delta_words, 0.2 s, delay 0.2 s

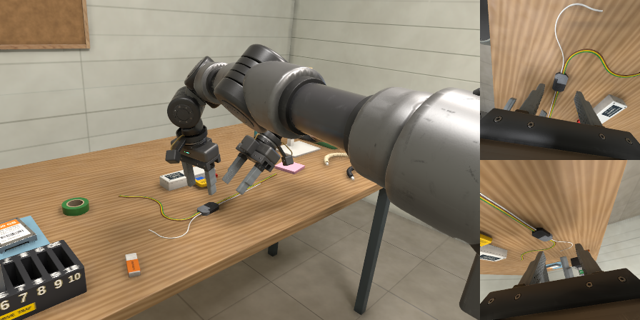R 8 386 833, -57 74 -36, 53 0 -85, 58. L -73 389 819, 15 97 19, -80 0 60, 58. Camera 473, 2 36 93, 100 -6 0

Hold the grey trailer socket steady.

R down 33 tipaway 0 L down 33
